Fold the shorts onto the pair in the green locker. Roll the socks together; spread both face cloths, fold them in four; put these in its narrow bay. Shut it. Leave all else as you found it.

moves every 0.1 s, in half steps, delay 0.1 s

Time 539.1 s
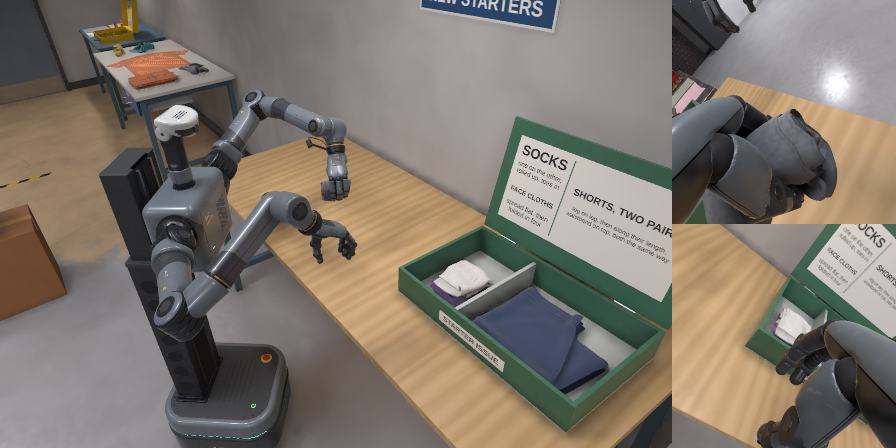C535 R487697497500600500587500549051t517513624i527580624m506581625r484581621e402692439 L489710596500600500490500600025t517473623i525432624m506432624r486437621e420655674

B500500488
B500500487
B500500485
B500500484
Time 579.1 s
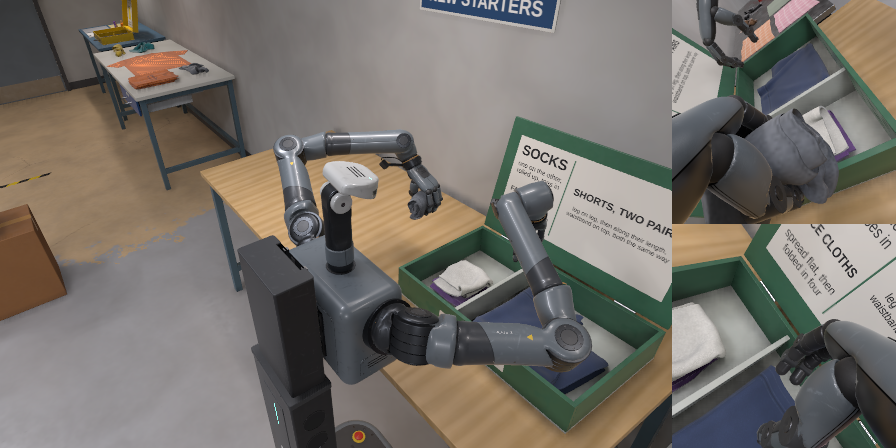C535 R616709508487598483557522579051t517513624i527580624m506581625r484581621e605694413 L559710568500600500432500573025t516473623i525432624m506432624r486437621e458658573

R486526554491512505500 L489498527
R487526553491512505500 L489500527501502502500
R487526553492510506500 L489500527
R488526554494510508500 L489500527
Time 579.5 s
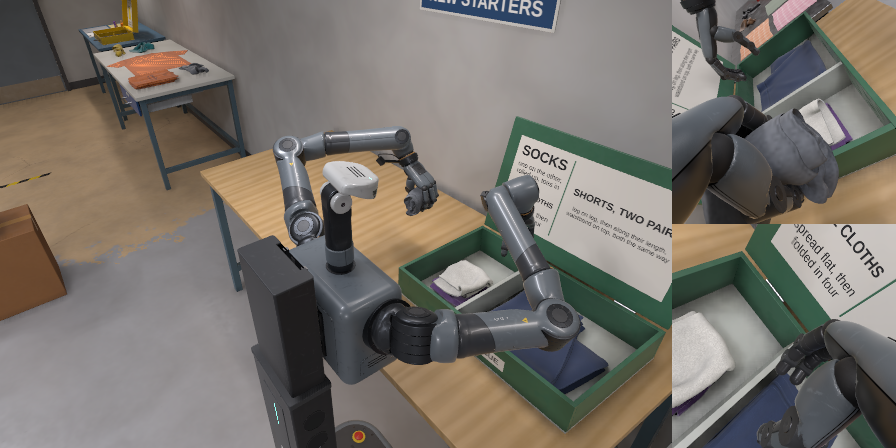C535 R613714519480595477562530573051t517513624i527580624m506581625r484581621e605694427 L557710574500600500433500574025t516473623i525432624m506432624r486437621e458659573

R488526554494510508500 L489500530
R488526554492510506500 L489500530500502500500e502496499
R488524554492510506500 L489498530
R487526553492510509500 L488498529
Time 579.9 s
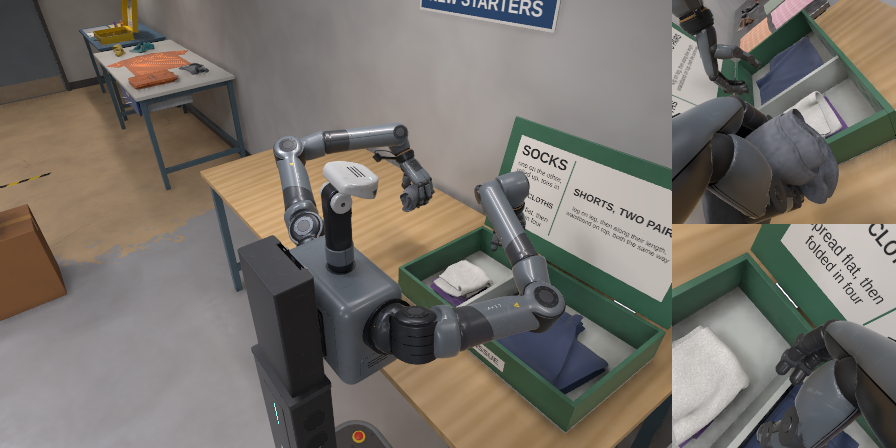C535 R611720531473593474565538566051t517513624i527580624m506581625r484581621e602694440 L555710581500600500433500574025t516473623i525432624m506432624r486437621e458659573

R487530550492510509500 L488500529
R487532550492510506500 L489500530500502500500
R489536549492512506500 L490500529
R491538545492512509500 L492500528
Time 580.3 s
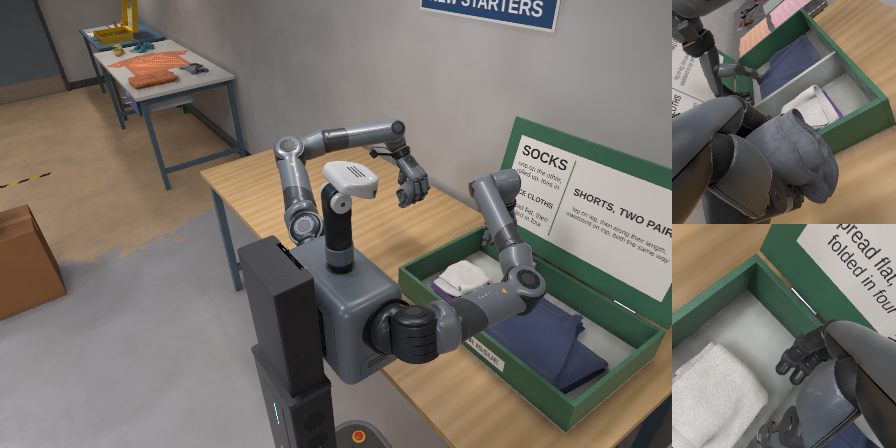C535 R608726542464589470567546558051t517513624i527580624m506581625r484581621e596694454 L553710587500600500434500575025t517473623i525432624m506432624r486437621e458659573

R491544539491512511500 L492498525500502500500
R493550529492510509500 L494498521
R494556521495510507500 L497500518
R496560514495508504500 L498500513
